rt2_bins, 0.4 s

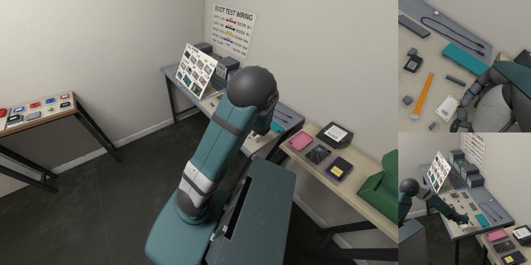R -47 -517 899, 16 -13 -98, -49 -87 4, 0, tips 18 33 107, 19 53 108, 7 43 68. Base. Head -59 50. Camera -21 107 1540, 33 -55 -77, -86 -51 0

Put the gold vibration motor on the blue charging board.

0 196 91 127 128 129 161 255 128 128 128 128 128 128 128 128 128 128 128 128 128 128
